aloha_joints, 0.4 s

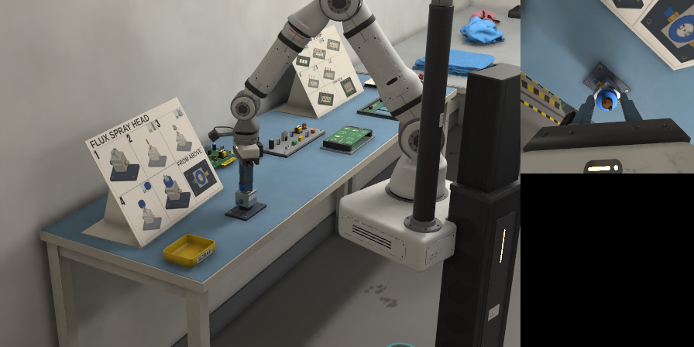R joints -39 28 118 1 34 154, 417 290 85, 0 1 -100, 90 -44 0, 47. Torso joints 486. Camera -1068 1532 918, 70 -61 -38, -66 -75 0
[-0.679, 0.481, 2.062, 0.009, 0.592, 2.693, 0.43, 0.486]

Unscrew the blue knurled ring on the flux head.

[-0.680, 0.481, 2.060, 0.009, 0.595, 2.903, 0.00, 0.486]
